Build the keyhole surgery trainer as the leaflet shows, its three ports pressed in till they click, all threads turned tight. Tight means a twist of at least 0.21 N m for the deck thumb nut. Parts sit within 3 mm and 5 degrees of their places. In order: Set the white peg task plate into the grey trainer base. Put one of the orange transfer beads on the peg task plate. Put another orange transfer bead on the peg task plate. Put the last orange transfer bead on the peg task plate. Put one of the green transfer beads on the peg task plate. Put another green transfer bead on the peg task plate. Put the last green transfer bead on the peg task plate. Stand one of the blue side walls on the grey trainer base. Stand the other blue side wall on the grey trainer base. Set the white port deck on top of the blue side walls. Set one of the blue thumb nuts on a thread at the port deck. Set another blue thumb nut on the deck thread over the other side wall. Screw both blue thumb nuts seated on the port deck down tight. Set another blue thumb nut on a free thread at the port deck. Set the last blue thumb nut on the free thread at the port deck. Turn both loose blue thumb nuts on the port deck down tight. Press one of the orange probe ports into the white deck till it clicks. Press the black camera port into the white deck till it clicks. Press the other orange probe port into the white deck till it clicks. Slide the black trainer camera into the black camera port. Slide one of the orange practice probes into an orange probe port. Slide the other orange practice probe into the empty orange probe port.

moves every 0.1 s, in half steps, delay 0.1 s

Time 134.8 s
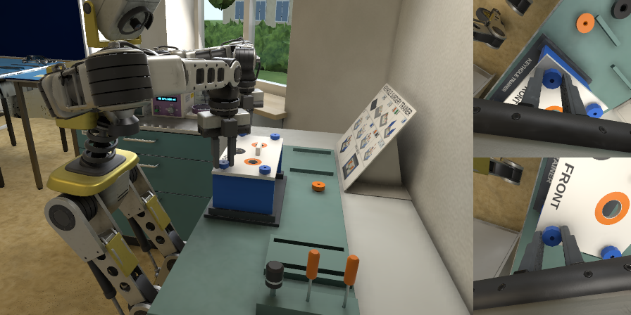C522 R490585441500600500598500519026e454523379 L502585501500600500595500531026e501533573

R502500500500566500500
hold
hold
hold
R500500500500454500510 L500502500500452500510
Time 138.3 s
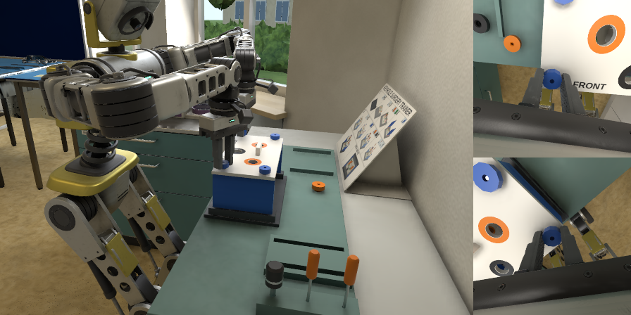C522 R490585441500600500418500442025e456533377 L502585501500600500449500414025e499525573

R500500500500612500500 L500500502500614500500
R500500500500612500500e498488500 L500500500500614500500
R500500500500614500500 L500500502500612500500
R500502500500614500500 L500500502500612500500
R500502500502614500500 L500500502502614500500e502508500
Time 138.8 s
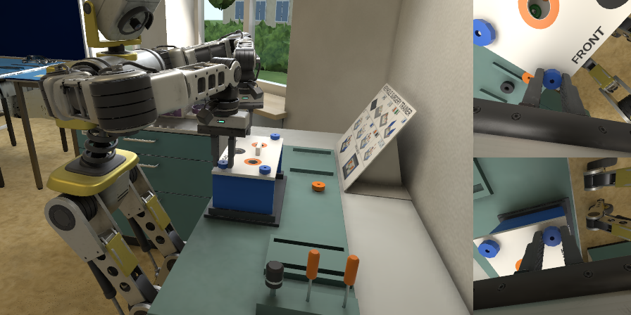C522 R490585441500600500409500541025e456531378 L502585501500600500400500501025e500528573

R502502500502614500500e496488499 L500500502500614500500
R502502500500614500500 L500500502500612500500
R502502500500612502500 L500500502502612500500
R502502500500612500500 L500500502502614500500e501504498
R502502500500614500500 L500500502500614500500
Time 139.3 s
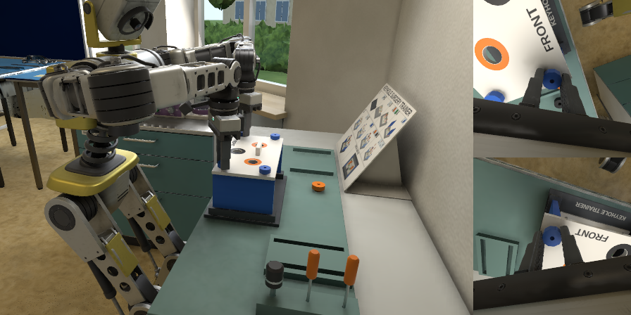C522 R490585441500600500480500598025e455528378 L502585501500600500442500581025e500530573

R502502500502614500500e496486501 L500500502500614500500
R502502500500614500500 L500500502502614500500
R502502500500614500500 L500500500502612500500
R502502500500614500500 L500500500500612500500e500502500
R502502500500614500500 L500500500500614500500
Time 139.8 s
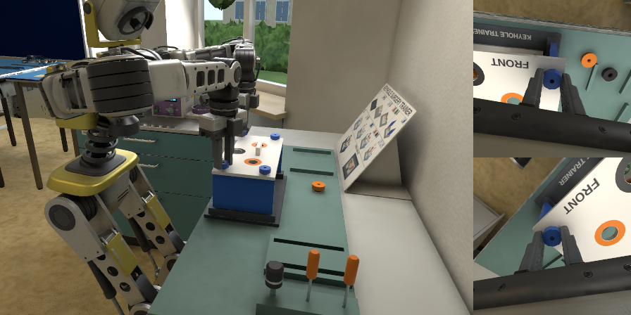C522 R490585441500600500575500566025e455525378 L502585501500600500541500591025e500533573

R502502500500614500500 L500500500502614500500
R502502500500606500500e499488502 L500500500500606500500
R502502500500566500500 L500500500500568500500
R502502500500524500500
hold
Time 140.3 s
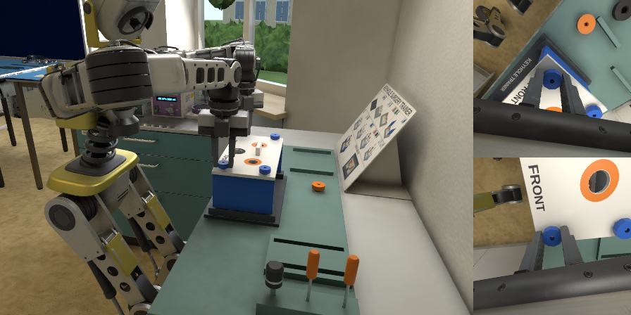C522 R490585441500600500600500490025e454523379 L502585501500600500595500531025e501534573

hold
R500502498500454500510 L500500500500454500510
R500502498500406500508 L500500500500406500508e498488500
R500502500500386500500 L500500500500388500500
R500498500500386500500e502508500 L500500500500388500500
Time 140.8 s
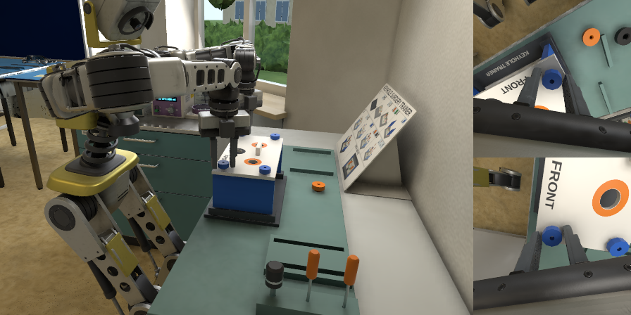C522 R490585441500600500594500533033e455524378 L502585501500600500573500569033e501533573

R500498500500388500500 L500500500500388500500
R502500500500388500500 L502500500502386500500
R500502500500386500500 L500500500502386500500e500488498
R500500500500386498500 L500500500500386500500
R500500500502388500500e500508498 L500500500500388498500
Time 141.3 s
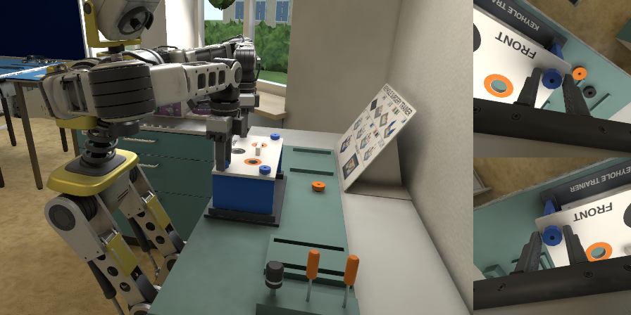C522 R490585441500600500508500600033e455528378 L502585501500600500467500594033e500530573

R500500500500388500500 L500500500500388500500
R500500500500386500500 L500500500500386500500e498488500
R500500500500386500500 L500500500500386500500
R500500500500388500500 L500498500500388500500
R500500500500388500500 L500500500500388500500e498490499
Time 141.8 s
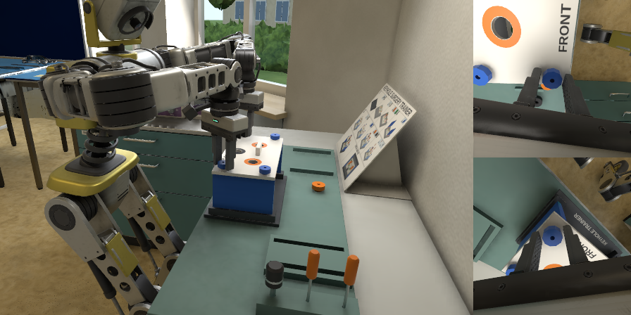C522 R490585441500600500418500557033e456531378 L502585501500600500402500519033e500528573

R500500500500386500500e500502500 L500500500500386500500
R500500500500386500500 L500500500500386500500
R500500500500386498500 L500500500500386500500
R500500500500388500500 L500500500500388500500e497486497
R500500500500388500500 L500498500500388500500
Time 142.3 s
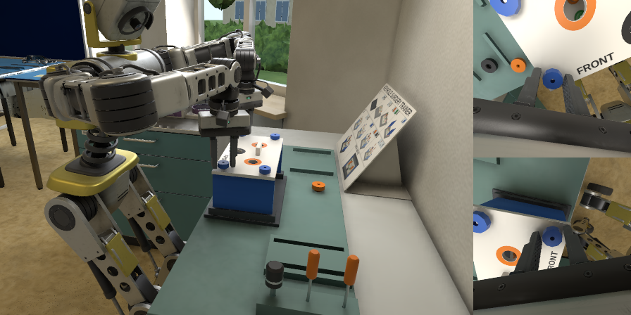C522 R490585441500600500410500457033e456532377 L502585501500600500435500424033e499525573

R500500500500386500500 L500500500500386500500
R500500500500386500500e500506498 L500500500500386500500
R500500500500388500500 L500500500500388500500
R500500500500388500500 L500500500500388500500e497484495
R500500500500402500483 L500500500500402500483
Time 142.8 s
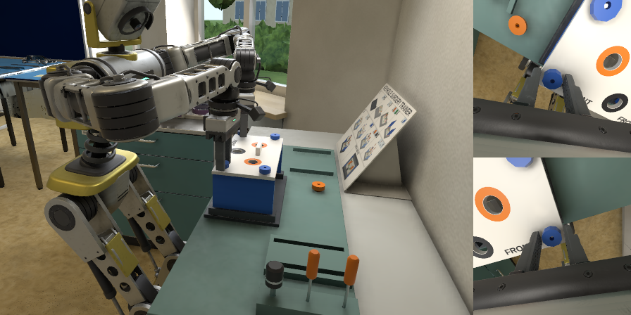C522 R490585441500600500492500400033e456535377 L502585501500600500533500406033e498522573

R500500500500480500500 L500500500500480500500
R500502500500564500500 L498500500500564500500
R500502500500604500500e498488500 L498500500500604500500e502510501
R500502500500612500500 L498500500500612500500
R500502500500614500500 L498500500500614500500
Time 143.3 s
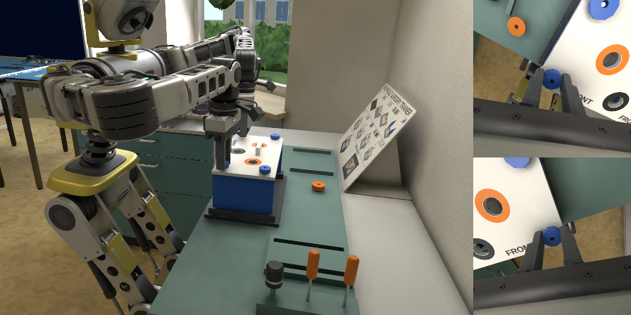C522 R490585441500600500449500414025e456533377 L502585501500600500489500401025e499524573

R500502500500614500500 L499500502500614500500e502512500
R500502500500614500500 L499500502500614500500
R500502500500614500500 L500500502500614500500
R500502500500614500500e498488500 L500500502500614502500e502508500
R500502500500612500500 L500500502500614500500
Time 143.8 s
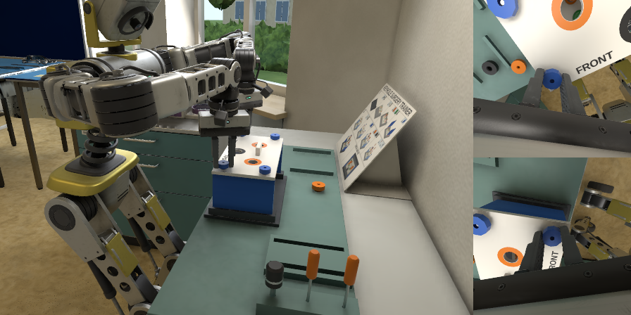C522 R490585441500600500400500491025e456533377 L502585501500600500413500450025e499527573

R500502500502612500500 L500500502500614500500
R500502500502614500500 L500500502500614500500e501510498
R502502500500614500500 L500500502502614500500
R502502501500614500500e498484500 L500500502502614500500
R502502500502614500500 L500500502500614500500
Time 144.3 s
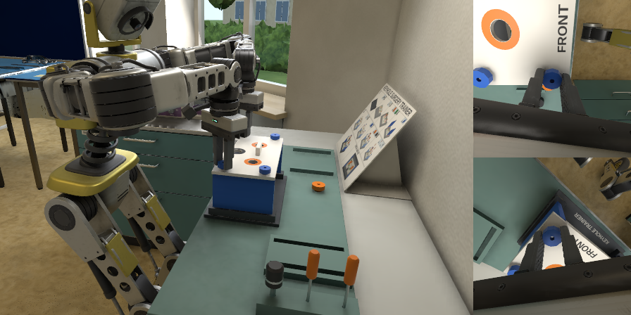C522 R490585441500600499442500581025e456530378 L502585501500600500414500551025e500529573

R502502500502612500500 L500500502500614500500e500506500
R502502500500612500500 L500500502502612500500
R502502500500614500500 L500500502500612500500
R502502500502614500500 L500500502500614500500e500504500
R502502500502614500500 L500500502502614500500
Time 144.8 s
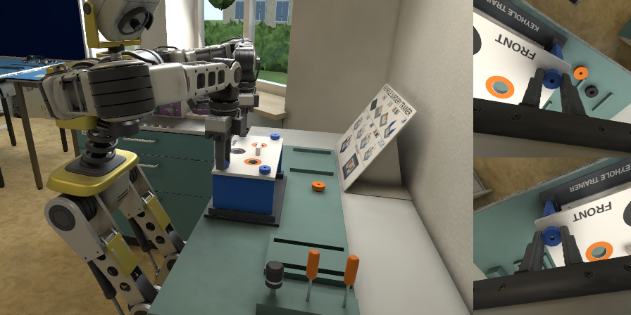C522 R490585441500600500551500586025e455527378 L502585501500600500512500599025e500532573

R502502500500614500500e496484499 L500500502500614500500
R502502500500614500500 L500500502500612500500
R502502500500614500500 L500500500502612500500
R502502500500606500500 L500500500502606500500
R502502500500566498500 L500500500500568500500
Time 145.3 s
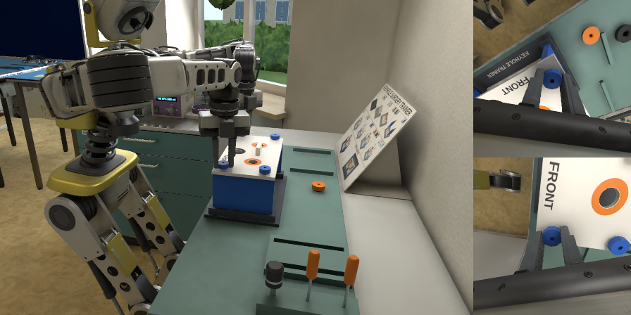C522 R490585441499600500600501510025e455524379 L502585501500600500587500550025e501534573

R502502500500524498500
hold
hold
R502502500500454500510 L500500500500454500510e498486500
R502502500500406500508 L500500500500408500508
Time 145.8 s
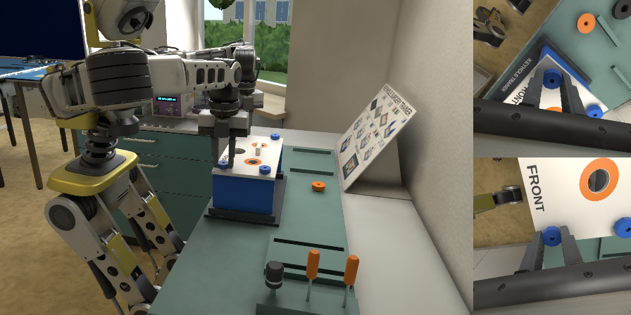C522 R490585441500600500600500493025e455523379 L502585501500600500594500535025e501535573

R500502500501386498500 L500500500500388500500
R500500500501386498500e500510498 L500500500500386500500
R500500500500388498500 L500500500502386500500
R500498500500388498500 L500500500502388500500e500488498
R500500500500386500500 L502500500500388500500
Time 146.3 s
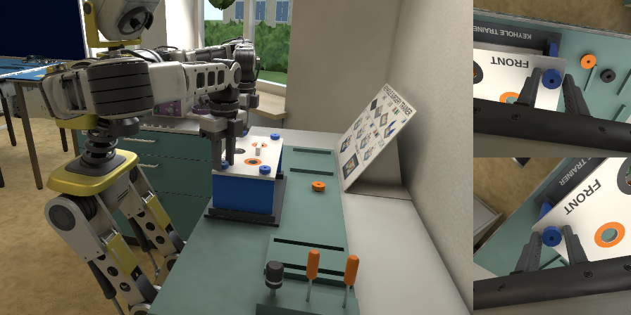C522 R490585441500600500548500588033e455527378 L502585501500600501508499600033e500532573

R500500498498386500500 L500500500500388500500
R500500500500386500500e502504500 L500500500500386500500e498490500
R500500500500388500500 L500500500500386500500
R500500500500388500500 L500500500500386500500
R500500500500386500500 L500502500500388500500e498490500
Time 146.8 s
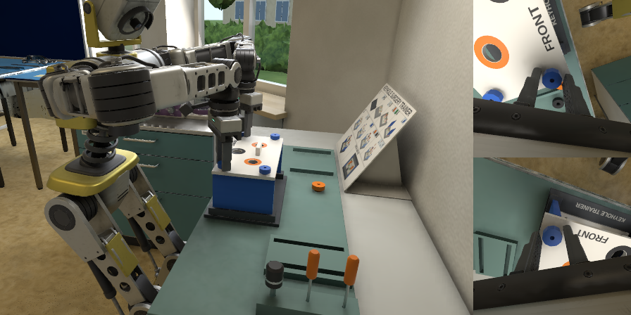C522 R490585441500600500448500586033e455529378 L502585501500600500418500557033e500530573

R500500500500386498500 L500500500500388498500
R500500500500388498500 L500500500500386500500
R500500500500388500500 L500500500500386500500e498488499
R500500500500386500500e500504500 L500500500500388500500
R500500500500386500500 L500498500500388500500
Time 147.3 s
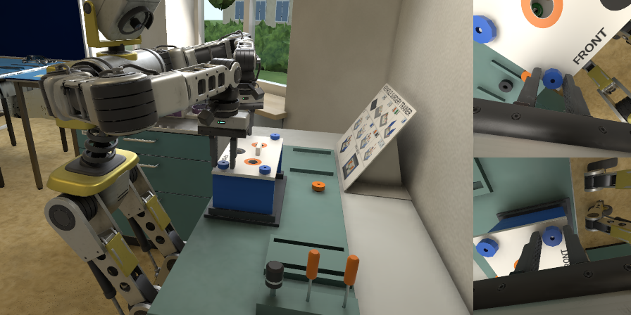C522 R490585441500600500400500498033e456532377 L502585501500600500409500458033e499526573

R500500500500388500500 L500500500500386500500
R500502500500388500500 L500500500500386500500e498488499
R500500500500386500500 L500500500500388500500
R500500500500386500500 L500500500500388500500
R500500500500388500500e502502501 L500500500500386500500e496486501
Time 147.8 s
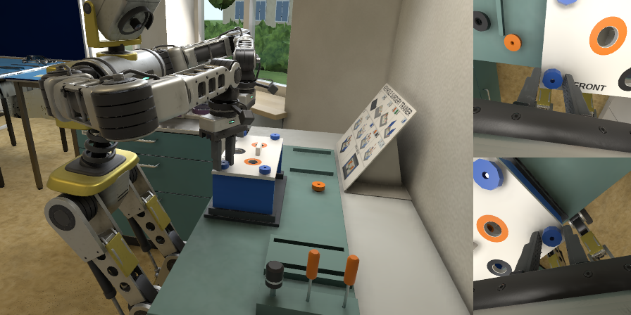C522 R490585441500600500452500412033e456535377 L502585501500600500491500400033e499524573

R500500500500388498500 L500500500500386500500
R500500500500402498483 L500500500500402500483
R500500500500478500500 L500500500500480500500
R502500500498564500500 L500500500500564500500e501504498
R502500500500606500500 L500500500500606500500
